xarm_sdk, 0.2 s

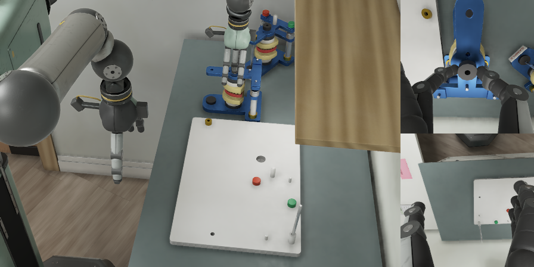R 351 -134 379, 0 0 -100, 0 100 0, 126, tips 0 -75 145, 23 74 147, 0 74 147, -23 74 147. L 571 450 174, 0 0 -100, 8 100 0, 24, tips 0 22 145, 23 -96 135, 0 -20 146, -23 -98 133. Base. Camera 585 -939 1223, -6 72 -70, 100 9 0
right.set_servo_cartesian([350.8, -133.5, 378.6, -179.9, -0.2, 180.0])
right.set_gripper_position(850)
right.move_thumb(0.0, -75.3, 145.1)
right.move_index(23.0, 73.6, 146.7)
right.move_middle(0.0, 73.6, 146.7)
right.move_ring(-23.0, 73.6, 146.7)
left.set_servo_cartesian([571.0, 449.9, 174.0, -179.9, -0.2, 175.3])
left.set_gripper_position(163)
left.move_thumb(0.0, 22.3, 144.7)
left.move_index(23.0, -96.3, 134.7)
left.move_middle(0.0, -19.5, 146.3)
left.move_ring(-23.0, -97.9, 133.2)
base.move(0.0, 0.0, 0.0)

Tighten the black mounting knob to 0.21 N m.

right.set_servo_cartesian([350.6, -133.6, 378.6, -180.0, -0.1, 180.0])
left.set_servo_cartesian([571.4, 449.7, 174.0, -179.9, 0.0, 148.7])
left.set_gripper_position(61)
left.move_thumb(0.0, 7.3, 139.2)
left.move_index(23.0, -90.5, 138.8)
left.move_middle(0.0, 4.1, 136.2)
left.move_ring(-23.0, -91.9, 138.2)
